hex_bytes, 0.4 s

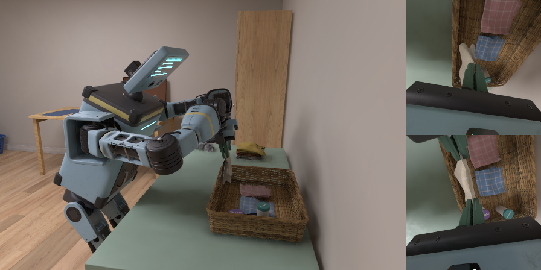R 96 373 1124, 25 94 22, 96 -21 -20, 3. L 115 375 1221, 16 96 -24, 96 -21 -20, 3. Base. Camera 622, 0 25 97, 100 -1 0

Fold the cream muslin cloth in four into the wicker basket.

78EA5F88B7BC7F17E6FDB7D6A5F8AD7A17E680CFE3800800800
